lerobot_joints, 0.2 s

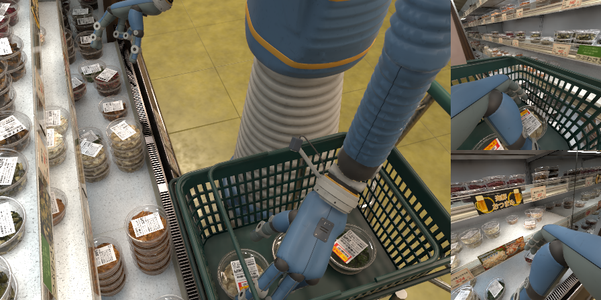R joints 84 41 39 122 -6 79 6, 602 -236 285, 51 43 -74, 68 -73 5, 129, tips 27 -3 198, 41 152 200, 11 152 200, -18 64 106. L joints 130 55 -32 118 -32 54 40, 466 695 322, 50 -25 -83, -49 -87 -3, 131, tips 26 4 198, 42 -153 200, 11 -153 200, -18 -65 106. Torso joints 468. Camera 662 1058 1161, -22 -62 -75, -94 34 0
{"right_j1.pos": 83.8, "right_j2.pos": 41.3, "right_j3.pos": 38.9, "right_j4.pos": 122.4, "right_j5.pos": -6.0, "right_j6.pos": 79.1, "right_j7.pos": 5.7, "right_grip.pos": 84, "right_thumb_x.pos": 26.6, "right_thumb_y.pos": -2.6, "right_thumb_z.pos": 197.9, "right_index_x.pos": 41.2, "right_index_y.pos": 151.7, "right_index_z.pos": 199.6, "right_middle_x.pos": 10.9, "right_middle_y.pos": 152.1, "right_middle_z.pos": 199.5, "right_ring_x.pos": -18.5, "right_ring_y.pos": 64.3, "right_ring_z.pos": 106.2, "left_j1.pos": 129.9, "left_j2.pos": 55.2, "left_j3.pos": -32.1, "left_j4.pos": 117.8, "left_j5.pos": -31.9, "left_j6.pos": 54.4, "left_j7.pos": 39.8, "left_grip.pos": 85, "left_thumb_x.pos": 26.3, "left_thumb_y.pos": 3.8, "left_thumb_z.pos": 198.1, "left_index_x.pos": 41.9, "left_index_y.pos": -153.3, "left_index_z.pos": 199.6, "left_middle_x.pos": 11.0, "left_middle_y.pos": -153.1, "left_middle_z.pos": 199.6, "left_ring_x.pos": -18.3, "left_ring_y.pos": -64.7, "left_ring_z.pos": 106.2, "t1.pos": 467.7}

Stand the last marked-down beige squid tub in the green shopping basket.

{"right_j1.pos": 83.8, "right_j2.pos": 41.3, "right_j3.pos": 38.9, "right_j4.pos": 122.4, "right_j5.pos": -6.0, "right_j6.pos": 79.1, "right_j7.pos": 5.6, "right_grip.pos": 84, "right_thumb_x.pos": 26.7, "right_thumb_y.pos": -3.2, "right_thumb_z.pos": 197.9, "right_index_x.pos": 41.2, "right_index_y.pos": 151.5, "right_index_z.pos": 199.7, "right_middle_x.pos": 10.8, "right_middle_y.pos": 153.0, "right_middle_z.pos": 199.4, "right_ring_x.pos": -18.5, "right_ring_y.pos": 64.2, "right_ring_z.pos": 106.3, "left_j1.pos": 138.4, "left_j2.pos": 49.8, "left_j3.pos": -41.8, "left_j4.pos": 124.0, "left_j5.pos": -35.4, "left_j6.pos": 54.0, "left_j7.pos": 43.7, "left_grip.pos": 85, "left_thumb_x.pos": 26.5, "left_thumb_y.pos": 4.3, "left_thumb_z.pos": 198.0, "left_index_x.pos": 41.3, "left_index_y.pos": -153.8, "left_index_z.pos": 199.6, "left_middle_x.pos": 11.0, "left_middle_y.pos": -153.4, "left_middle_z.pos": 199.6, "left_ring_x.pos": -18.3, "left_ring_y.pos": -64.7, "left_ring_z.pos": 106.3, "t1.pos": 467.8}
